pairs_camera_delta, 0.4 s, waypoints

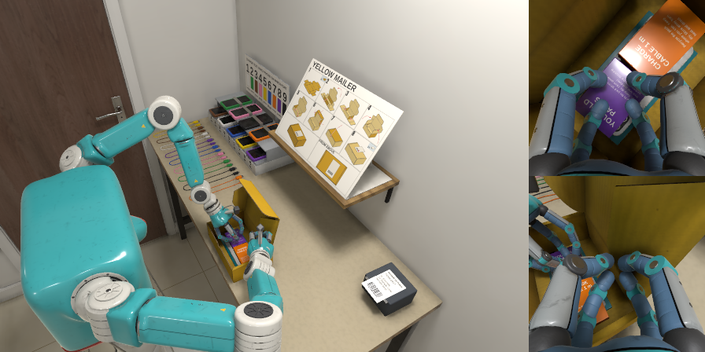R -12 205 1173, 1 -30 95, 70 68 21, 13, tips 0 -13 124, 11 0 122, 0 13 123, -13 0 123. L -107 217 1282, 52 76 39, 30 27 -92, 30, tips 0 22 124, 22 0 124, 0 -22 123, -22 0 123. Base. Camera 1900, 0 -76 -65

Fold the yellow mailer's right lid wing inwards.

R: position x=+14 y=-10 z=+18 rotation rx=+1.5 ry=+7.7 rz=+6.0 grip=-1 thumb thumb_x=+0 thumb_y=+0 thumb_z=+0 index index_x=+6 index_y=+0 index_z=+3 middle middle_x=+0 middle_y=+1 middle_z=+0 ring ring_x=+0 ring_y=+0 ring_z=+0 | L: position x=-3 y=+8 z=+7 rotation rx=-0.2 ry=-0.5 rz=+0.6 grip=+21 thumb thumb_x=+0 thumb_y=+0 thumb_z=+0 index index_x=+0 index_y=+0 index_z=+0 middle middle_x=+0 middle_y=-21 middle_z=+5 ring ring_x=-20 ring_y=+0 ring_z=+4 | base forward=+0 left=+0 turn_left=+0.0
